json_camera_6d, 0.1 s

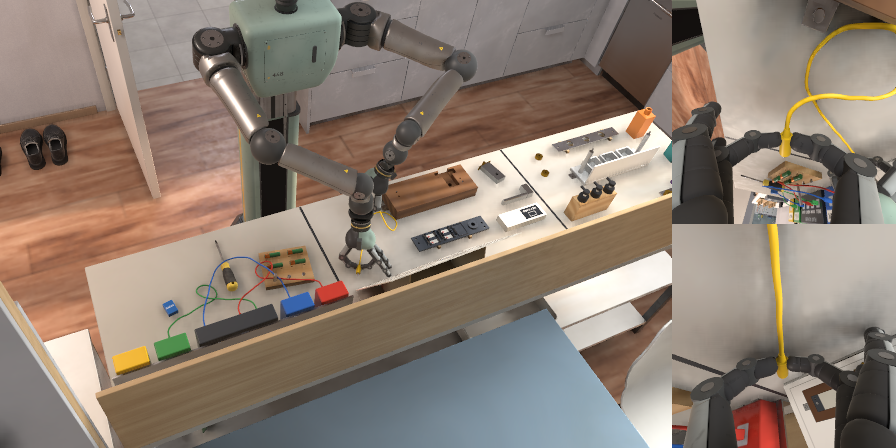R 74 140 1899, 0 88 47, 99 5 -9, 8, tips 0 -15 128, 23 91 138, 0 10 130, -23 91 138. L 82 -61 1992, -43 67 60, 57 72 -40, 7, tips 0 15 129, 23 -77 145, 0 -9 130, -23 -78 145. Base. Camera 1558, 7 -63 -77
{"right": {"position": [0.074, 0.140, 1.899], "rotation": [0.109, -0.472, 0.875, 0.994, 0.055, -0.094], "gripper": 0.008, "thumb": [0.000, -0.015, 0.128], "index": [0.023, 0.091, 0.138], "middle": [0.000, 0.010, 0.130], "ring": [-0.023, 0.091, 0.138]}, "left": {"position": [0.082, -0.061, 1.992], "rotation": [0.701, -0.176, 0.691, 0.572, 0.718, -0.397], "gripper": 0.007, "thumb": [0.000, 0.015, 0.129], "index": [0.023, -0.077, 0.145], "middle": [0.000, -0.009, 0.130], "ring": [-0.023, -0.078, 0.145]}, "base": [0.000, 0.000, 0.000]}

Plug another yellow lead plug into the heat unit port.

{"right": {"position": [0.066, 0.118, 1.872], "rotation": [0.108, -0.471, 0.876, 0.994, 0.058, -0.091], "gripper": 0.000, "thumb": [0.000, 0.004, 0.115], "index": [0.023, 0.084, 0.142], "middle": [0.000, -0.017, 0.109], "ring": [-0.023, 0.088, 0.140]}, "left": {"position": [0.084, -0.080, 1.967], "rotation": [0.701, -0.177, 0.691, 0.572, 0.718, -0.397], "gripper": 0.000, "thumb": [0.000, 0.006, 0.123], "index": [0.023, -0.077, 0.145], "middle": [0.000, 0.005, 0.121], "ring": [-0.023, -0.078, 0.146]}, "base": [0.000, 0.000, 0.000]}
